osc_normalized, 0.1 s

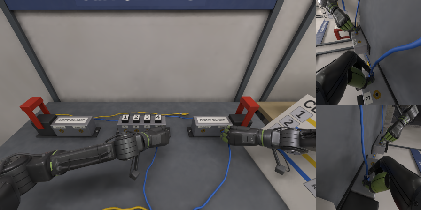R 516 -306 52, 81 9 -58, -11 99 -1, 1, tips 18 37 124, 16 61 126, 7 45 62, -10 43 56, -22 42 51. L 511 -7 55, 81 3 -59, -4 100 0, 4, tips 15 -31 125, 16 -56 126, 7 -45 63, -10 -43 56, -22 -42 51. Base. Head 0 37. Camera 106 -2 532, 80 0 -61, 0 -100 0

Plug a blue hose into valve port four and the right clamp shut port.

[0.000, 0.000, 0.000, 0.000, 0.000, 0.000, 1.00, 0.000, 0.000, 0.000, 0.000, 0.000, 0.000, 0.000, 0.000, 0.000, 0.000, 0.000, 0.000, 0.000, 0.000, 0.000, 0.000, 0.000, 0.000, 0.000, 0.000, 0.000, 0.99, 0.005, -0.020, -0.013, 0.006, 0.018, -0.012, 0.000, 0.000, 0.000, 0.000, 0.000, 0.000, 0.000, 0.000, 0.000, 0.000, 0.000, 0.000, 0.000, 0.000]
